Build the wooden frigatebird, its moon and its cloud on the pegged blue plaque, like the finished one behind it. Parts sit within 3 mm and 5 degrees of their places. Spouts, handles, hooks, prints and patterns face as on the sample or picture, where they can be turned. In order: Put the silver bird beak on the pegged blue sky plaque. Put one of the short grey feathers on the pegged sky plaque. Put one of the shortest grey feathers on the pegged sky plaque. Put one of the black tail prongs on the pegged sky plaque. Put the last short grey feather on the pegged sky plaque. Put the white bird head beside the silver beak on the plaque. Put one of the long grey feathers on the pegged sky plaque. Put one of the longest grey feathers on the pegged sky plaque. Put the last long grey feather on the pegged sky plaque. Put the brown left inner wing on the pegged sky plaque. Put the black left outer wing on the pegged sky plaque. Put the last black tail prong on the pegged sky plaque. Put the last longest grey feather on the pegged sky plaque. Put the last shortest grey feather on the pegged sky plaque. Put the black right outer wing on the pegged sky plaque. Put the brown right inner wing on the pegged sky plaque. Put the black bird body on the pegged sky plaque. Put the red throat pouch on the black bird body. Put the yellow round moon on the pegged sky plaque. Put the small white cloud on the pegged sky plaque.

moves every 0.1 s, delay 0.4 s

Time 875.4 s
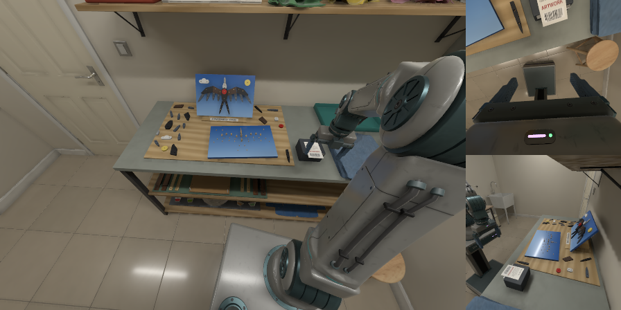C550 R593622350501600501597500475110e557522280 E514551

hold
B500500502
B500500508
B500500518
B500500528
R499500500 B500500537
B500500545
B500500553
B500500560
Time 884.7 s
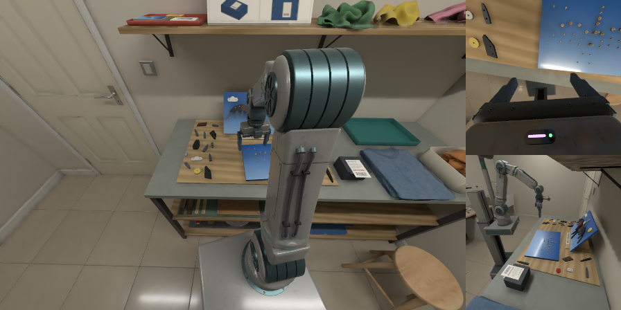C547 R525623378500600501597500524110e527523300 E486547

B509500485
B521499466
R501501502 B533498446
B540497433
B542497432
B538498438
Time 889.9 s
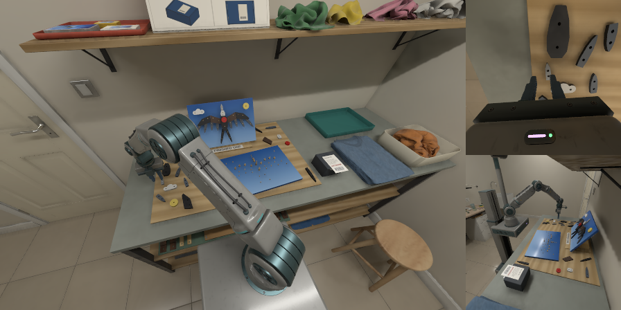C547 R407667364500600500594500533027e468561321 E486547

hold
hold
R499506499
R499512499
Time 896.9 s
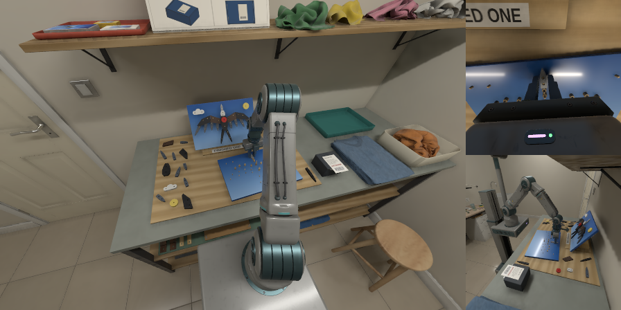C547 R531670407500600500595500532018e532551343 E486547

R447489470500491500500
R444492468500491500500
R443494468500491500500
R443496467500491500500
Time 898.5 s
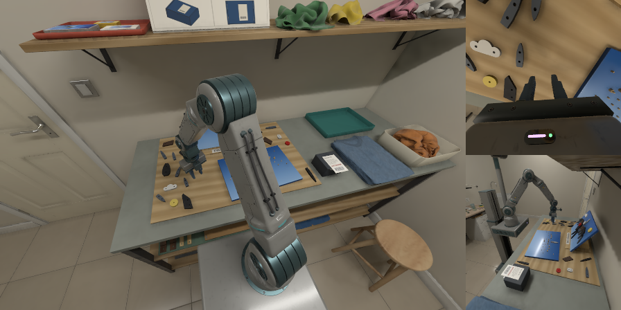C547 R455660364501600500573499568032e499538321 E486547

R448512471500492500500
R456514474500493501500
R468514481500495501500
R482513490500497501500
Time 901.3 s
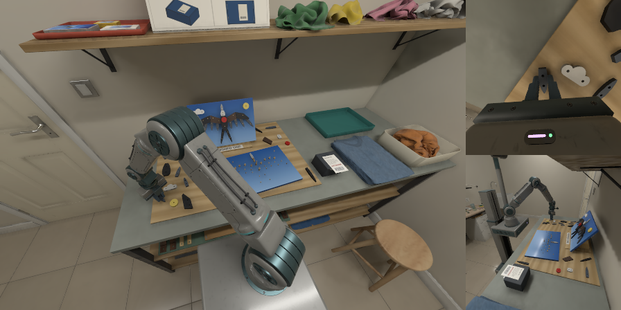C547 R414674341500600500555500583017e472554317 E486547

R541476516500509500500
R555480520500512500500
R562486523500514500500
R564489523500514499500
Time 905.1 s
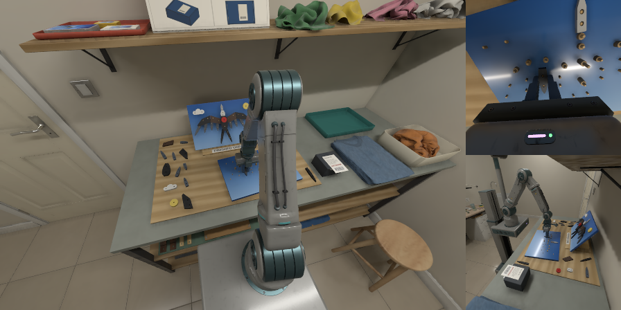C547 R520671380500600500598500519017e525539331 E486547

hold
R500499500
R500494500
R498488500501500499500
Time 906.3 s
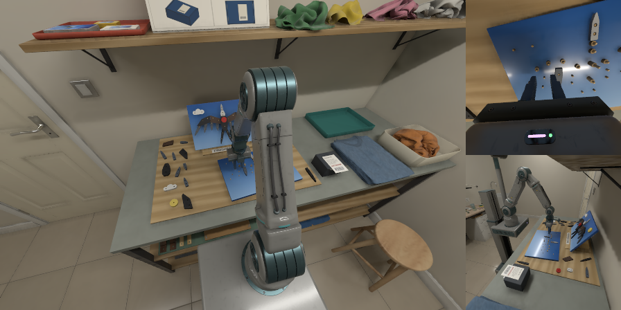C547 R507663381501600501597499523028e520536326 E486547

R431502508500495501500
R432503509500494501500
R432506509500494500500
R433508509500495500500
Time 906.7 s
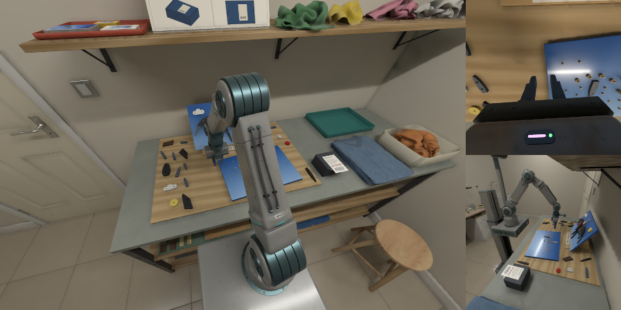C547 R483661384501600500596499529028e507540327 E486547

R440512508500495500500
R450515506500496501500
R469515504
R484512502501499501500
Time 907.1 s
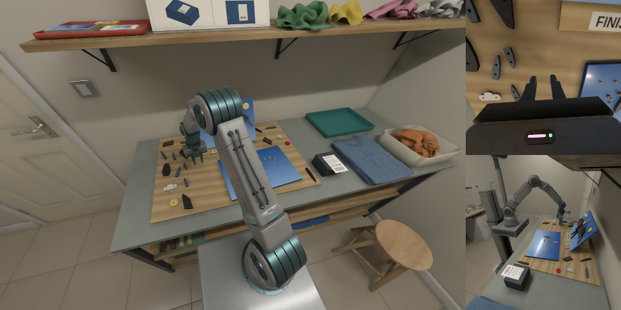C547 R452663388501600500593499537028e494548331 E486547

R496506502
R499502500
hold
hold
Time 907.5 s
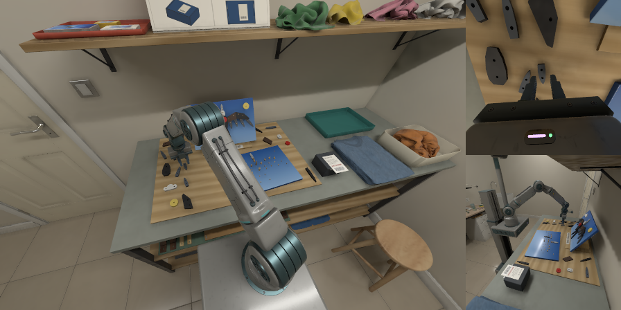C547 R435669390500600499591500541028e483560335 E486547

hold
R501504500
R501509501
R501512501
R500511501
R500508500
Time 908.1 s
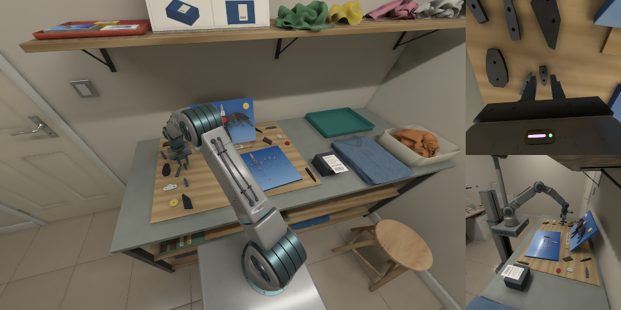C547 R434670391500600500591500542028e482561335 E486547

R500504500
hold
hold
R500500499499500500472
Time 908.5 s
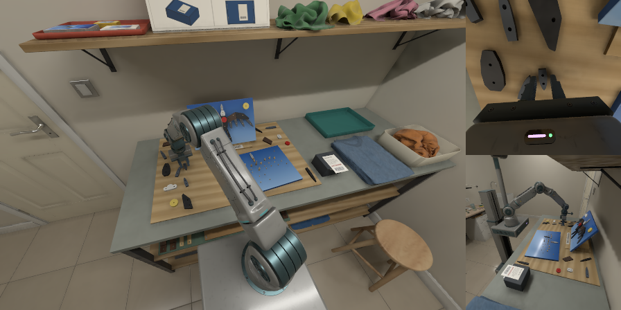C547 R434673391500600500591500542028e481563336 E486547

hold
hold
hold
hold
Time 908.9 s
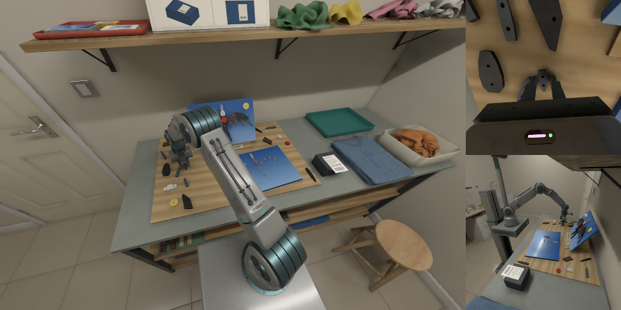C547 R434675391500600500591500542028e481564337 E486547

hold
R501494500
R503488500
R512479499500501500500
R525476497
R543477496500503500500
R556481494500503500500
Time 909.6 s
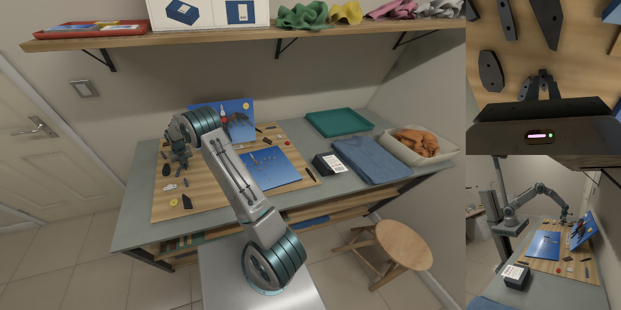C547 R434674391500600500591500542017e481564337 E486547

R564486493500504500500
R565490492500504500500
R566494492500504499500
R565496493500503499500
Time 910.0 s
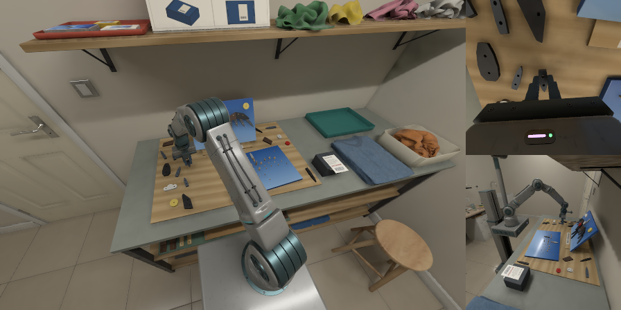C547 R443666390500600500592500540017e488555334 E486547

R565497493500503500500
R566498492499504500500
R566500492499504500500
R565502493500504500500
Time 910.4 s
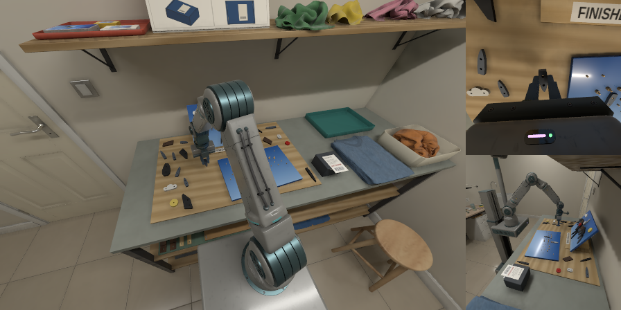C547 R469661387500600500594500535017e501544330 E486547

R565505493500504499500
R564506493500504499500
R557509493500503500500
R547511494500503500500
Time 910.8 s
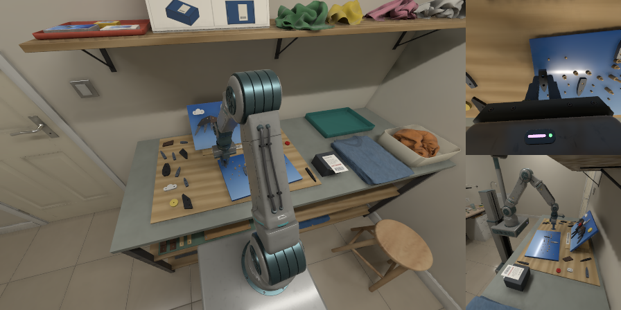C547 R495661384500600500595500531017e514537327 E486547

R531512496
R516510499
R505506500
hold
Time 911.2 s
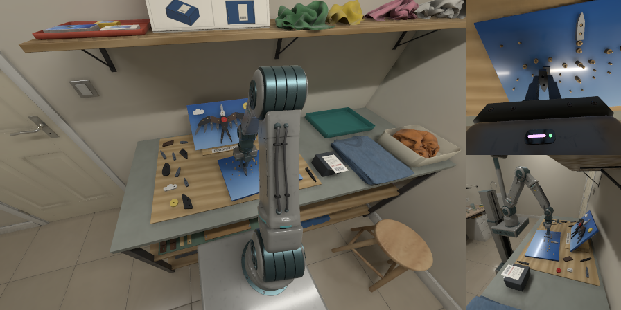C547 R520663381500600500597500526017e526535326 E486547

hold
hold
hold
R499502500
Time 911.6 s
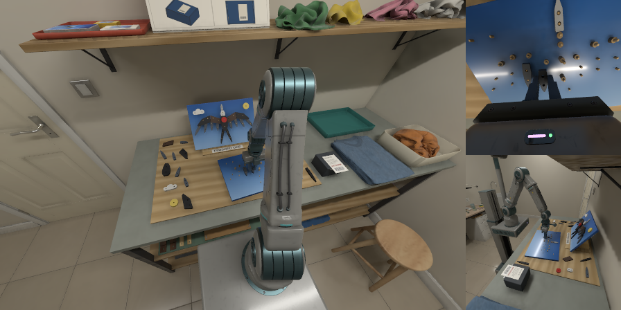C547 R529667380500600500597500524017e530537328 E486547

R499504500
R499506500
R500507500
R500508500
R500509499
R500508500
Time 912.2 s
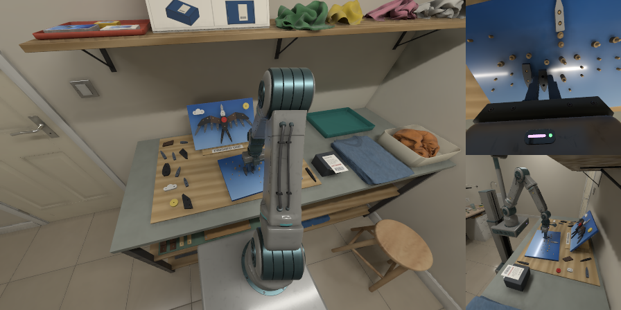C547 R529667380500600500597500524017e529537329 E486547

R500506500
R500503500
R500502500
R500501500
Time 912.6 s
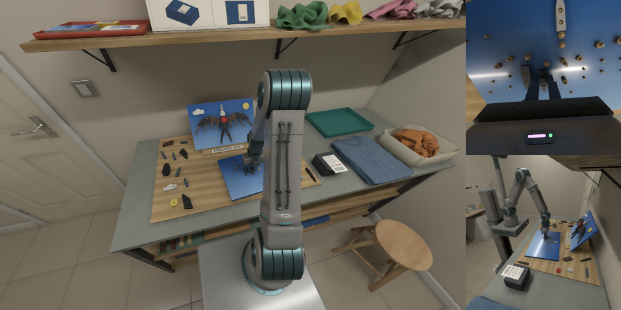C547 R529670380500600500597500524017e529539330 E486547

hold
hold
R500501500500500500510
R500501500500500500506
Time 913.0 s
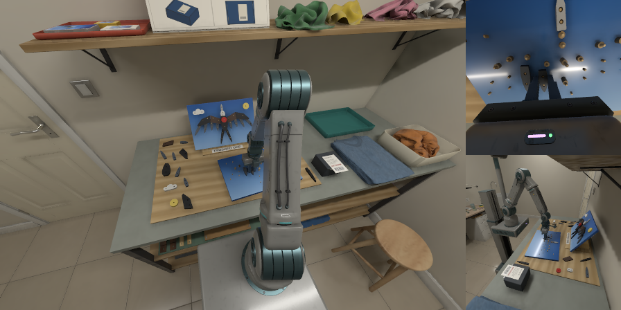C547 R529671380500600500597500524017e529539331 E486547

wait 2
R500497500
R500491500
R505482500
R513473499
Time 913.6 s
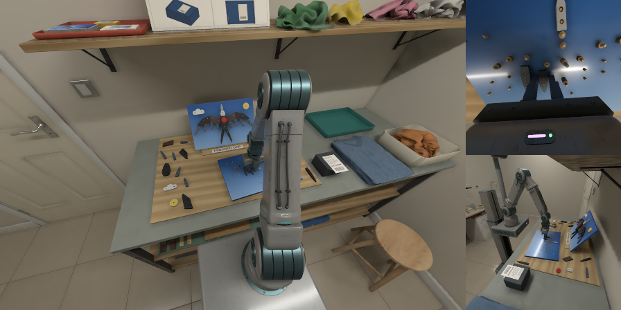C547 R529671380500600500597500524023e529539331 E486547

R529470499500500500506
R547474499
R562483498
R567492498
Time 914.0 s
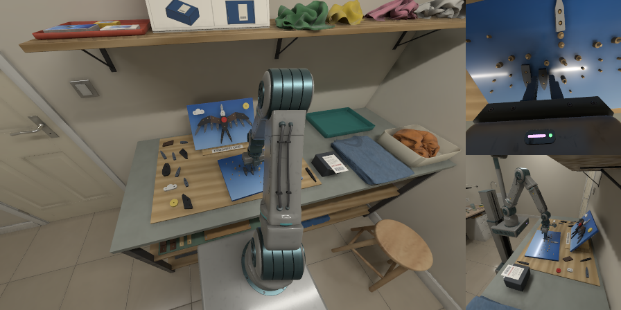C547 R529668380500600500597500524023e530537328 E486547

R568498498500501500500
R568502498
R568506498
R568509498500500500500
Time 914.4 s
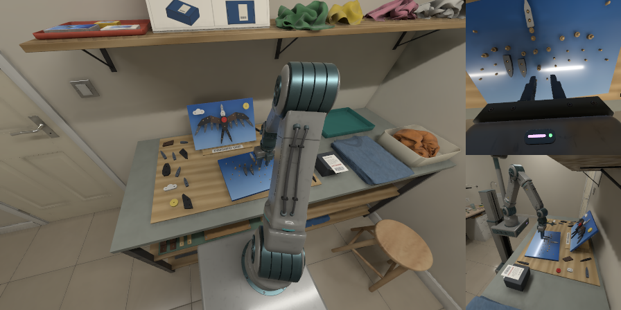C547 R546658379500600500597500524029e537533321 E486547

R566512498
R566515498
R561519499
R552522499
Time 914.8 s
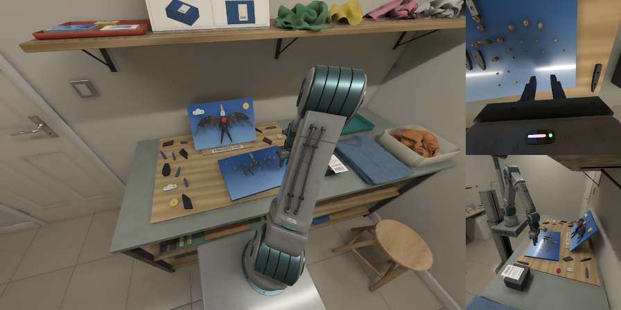C547 R573658378500600500597500523029e550535322 E486547

R537521499
R520517499
R508511500
hold
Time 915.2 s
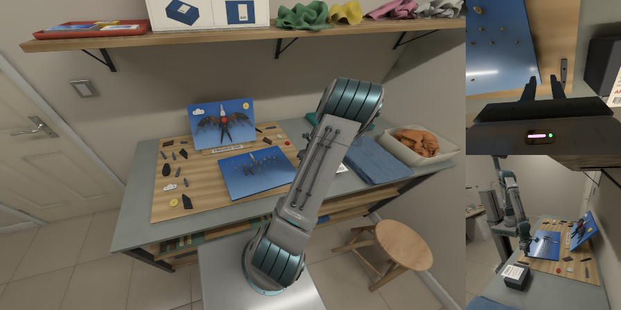C547 R599664377500600500597500523029e564543326 E486547

hold
hold
hold
hold
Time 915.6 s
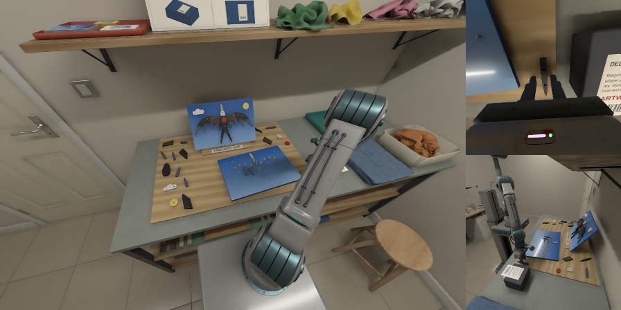C547 R610671377500600500597500523029e572549328 E486547

R500506499500501500500
R501511499
R501511499
R501506500
hold
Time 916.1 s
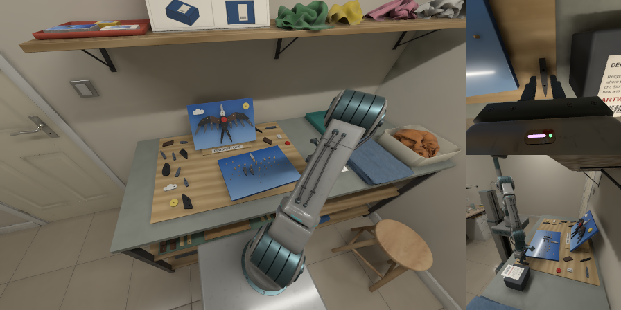C547 R610671377500600500597500523029e572549328 E486547

hold
R500500500500500500471
hold
hold
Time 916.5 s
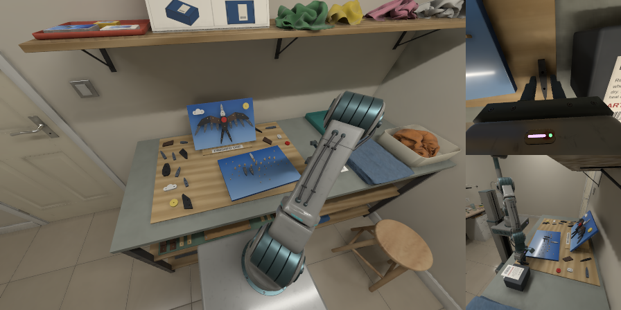C547 R610675376500600500597500522029e573551330 E486547

hold
hold
hold
hold
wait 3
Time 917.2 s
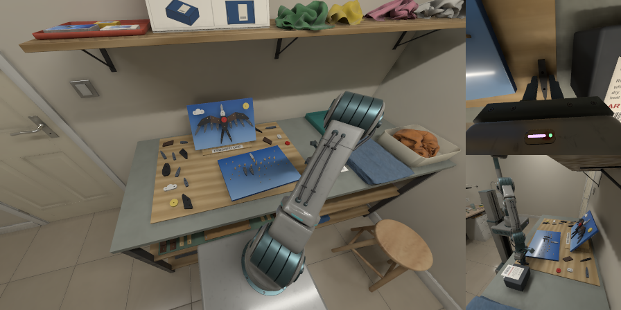C547 R610675376500600500597500522013e573551330 E486547

R500495500
R498489500
R488480498500501500500
R474475496500502500500
R456475493500503500500
R442480491499504500500
R434487490499505500500
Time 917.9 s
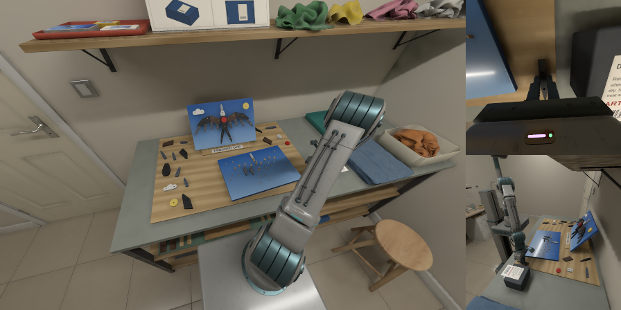C547 R610674376500600500597500522013e572550329 E486547

R432491490500506500500
R432495489500506501500
R432498490500505501500
R432502490499505500500
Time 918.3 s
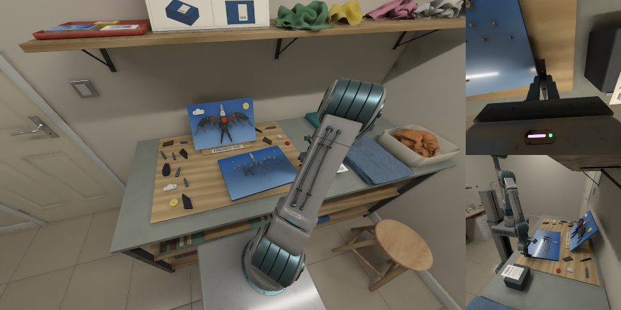C547 R595664374500600500598500519013e561540324 E486547

R433505490499505500500
R440508491500504500500
R451511492500503501500
R468512495500502501500
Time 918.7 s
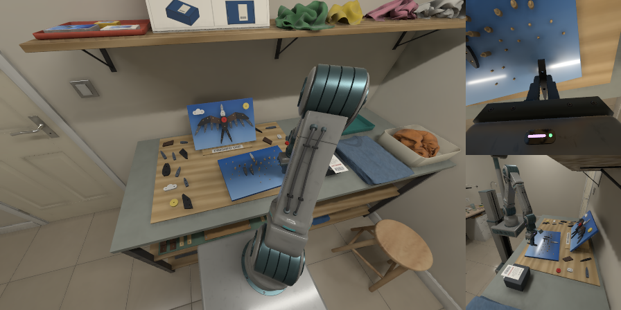C547 R567661370500600500599500511013e546533320 E486547

R483511498
R494506499500501500500
hold
R500500500
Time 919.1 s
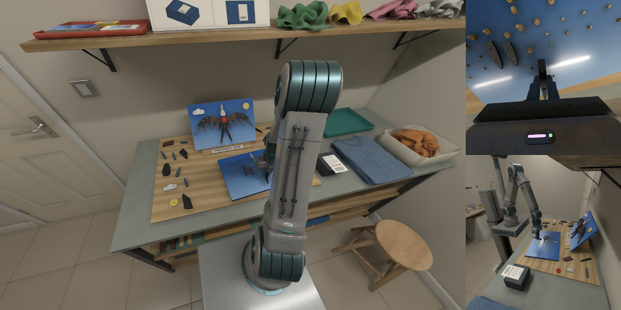C547 R543664367500600500600500505013e535532320 E486547

hold
hold
R500501500
R499503500
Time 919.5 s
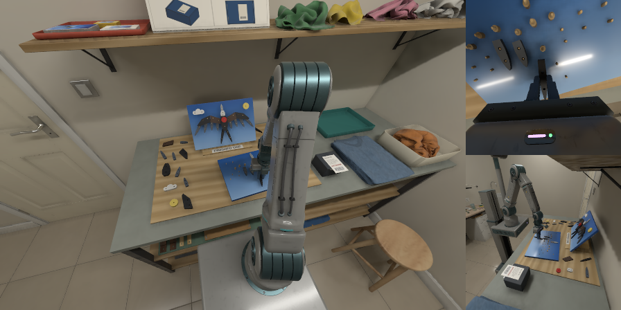C547 R539667366500600500600500503013e532533322 E486547

R499506500
R500507500
R500508500
R500509500
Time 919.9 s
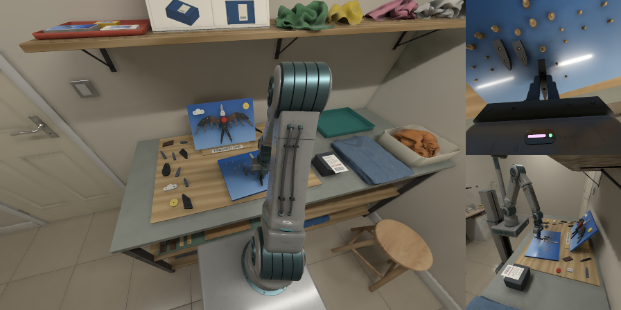C547 R539667366500600500600500503013e533533322 E486547

R500508500
hold
R499503500
R499501500
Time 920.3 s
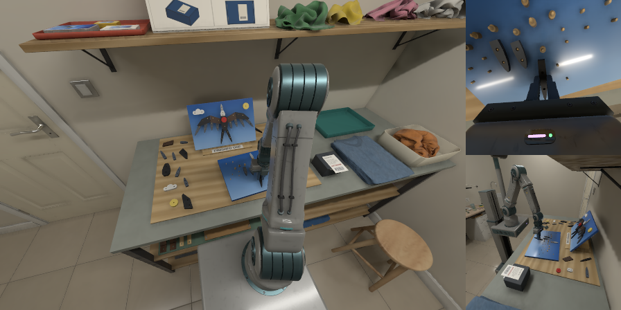C547 R539670366500600500600500504013e533534324 E486547

hold
hold
R500501500500501500510
R500501500500501500506
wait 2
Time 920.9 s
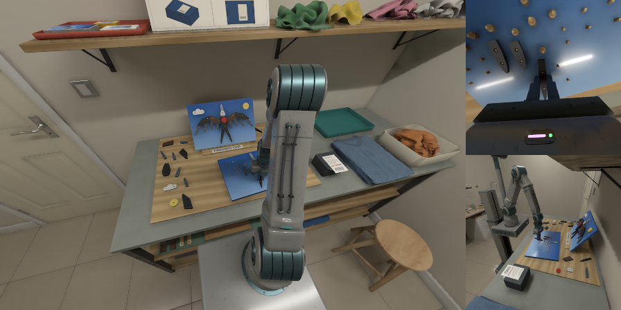C547 R539671366500600500600500504013e533535325 E486547

R500499500
R500493500500500501500
R498487499499499502500
R487483499499498502500
R473482499500497501513
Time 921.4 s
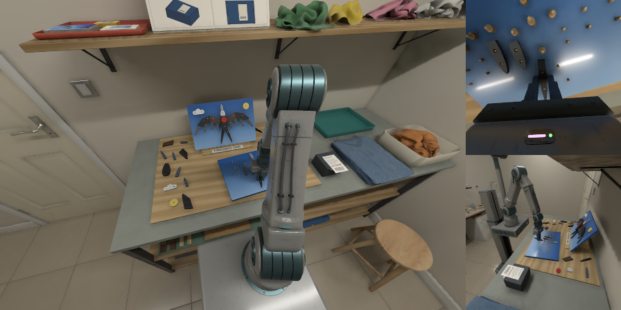C547 R539671366500600500600500503019e533535325 E486547

R454484499500494500500
R442488498500492499500
R434492498500491499500
R432495498500492500500
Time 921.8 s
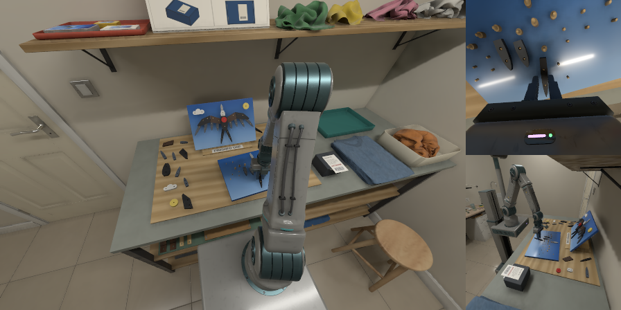C547 R537667366498600499600502504019e533533322 E486547

R432497498500492500500
R432499498500491500500
R432500498500491500500
R432501498500491500500
